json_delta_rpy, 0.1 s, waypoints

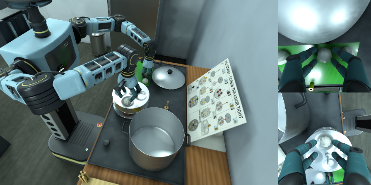R 475 -64 990, 0 0 -100, -99 17 0, 37, tips 19 -27 131, 19 27 131, -19 27 131, -19 -27 131. L 497 292 828, 0 0 -100, 0 -100 0, 38, tips 19 27 131, 19 -28 131, -19 -27 131, -19 27 131. Base. Camera 630 -539 1556, -14 66 -74, 96 27 5

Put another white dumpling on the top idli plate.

{"right": {"position": {"x": 0.6, "y": 0.3, "z": -0.1}, "rotation": {"roll": 0.0, "pitch": 0.0, "yaw": -0.9}, "thumb": {"thumb_x": 0.0, "thumb_y": -0.1, "thumb_z": 0.0}, "index": {"index_x": 0.0, "index_y": -1.4, "index_z": 0.0}, "middle": {"middle_x": 0.0, "middle_y": -1.4, "middle_z": 0.0}, "ring": {"ring_x": 0.0, "ring_y": 1.4, "ring_z": 0.0}}, "left": {"position": {"x": -0.4, "y": 0.4, "z": 0.8}, "rotation": {"roll": 0.2, "pitch": -0.3, "yaw": 0.1}, "grip": 0.30, "thumb": {"thumb_x": 0.0, "thumb_y": -6.1, "thumb_z": 0.0}, "index": {"index_x": 0.0, "index_y": 6.2, "index_z": 0.0}, "middle": {"middle_x": 0.0, "middle_y": 5.9, "middle_z": 0.0}, "ring": {"ring_x": 0.0, "ring_y": -5.9, "ring_z": 0.0}}, "base": {"forward": -0.1, "left": 0.1, "turn_left": 0.0}}
